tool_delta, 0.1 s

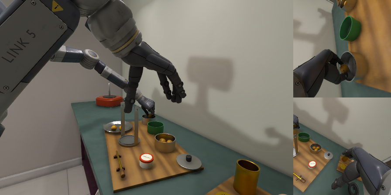R 13 69 324, 6 97 23, 86 -16 48, 96, tips 15 -12 123, 21 106 124, 4 106 125, -13 107 122, -28 104 102. L 36 297 931, 32 87 38, -76 0 65, 14, tips 15 -26 124, 15 -65 125, 7 -45 63, -10 -43 56, -22 -42 51. Base. Camera 360, 0 18 98, 100 -2 0

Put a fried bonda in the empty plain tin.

R500500500500500500500 L509501515500500500486t500491498i501508498r500501501l500500500 B500500500
